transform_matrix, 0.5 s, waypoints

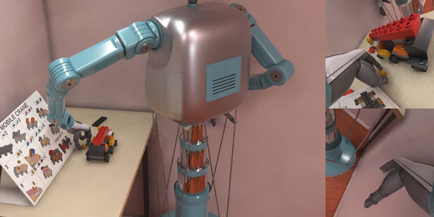R 93 -275 -11, -28 -30 -91, 87 33 -38, 96, tips 15 -12 123, 21 106 124, 4 106 125. L 275 404 19, 0 -1 -100, -25 97 -1, 16, tips 15 -25 124, 15 -68 125, 6 -44 74. Base. Camera -1194 1030 982, 72 -52 -45, -59 -81 -1
right matrix: -0.413 0.867 -0.280 0.093 0.894 0.328 -0.304 -0.275 -0.172 -0.376 -0.911 -0.011; gripper: 0.096; thumb: 0.015 -0.012 0.123; index: 0.021 0.106 0.124; middle: 0.004 0.106 0.125
left matrix: -0.968 -0.253 0.001 0.275 -0.253 0.968 -0.007 0.404 0.001 -0.007 -1.000 0.019; gripper: 0.016; thumb: 0.015 -0.025 0.124; index: 0.015 -0.068 0.125; middle: 0.006 -0.044 0.074
base: 0.000 0.000 0.000

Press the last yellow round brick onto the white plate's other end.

right matrix: -0.413 0.867 -0.280 0.093 0.894 0.329 -0.304 -0.275 -0.171 -0.376 -0.911 -0.011
left matrix: -0.968 -0.252 0.002 0.275 -0.252 0.968 -0.006 0.404 -0.001 -0.006 -1.000 0.019; gripper: 0.009; thumb: 0.015 -0.030 0.124; index: 0.015 -0.063 0.125
